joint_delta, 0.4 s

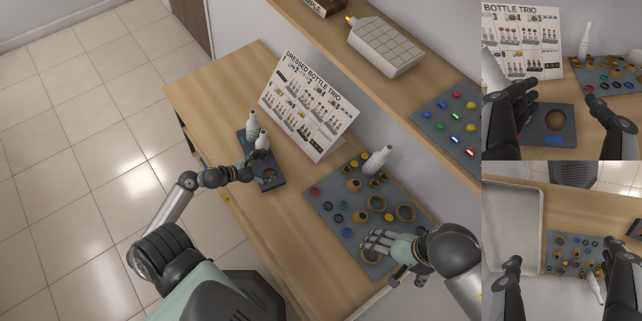R joints 143 31 -123 115 -69 39 79, 458 -159 385, 0 0 -100, 0 100 0, 126, tips 0 -75 145, 23 74 147, 0 74 147, -23 74 147. L joints -21 21 26 124 -49 -17 126, 518 302 166, 86 -36 -36, -40 -92 -2, 75, tips 0 47 145, 23 -46 147, 0 -46 147, -23 -46 147. Torso joints 762. Base. Camera 142 42 1155, 29 32 -90, 70 -71 -3

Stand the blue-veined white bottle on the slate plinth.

R500501500501500500500500 L608416341472588358406501t500500500i500500500r500500500 B500500500
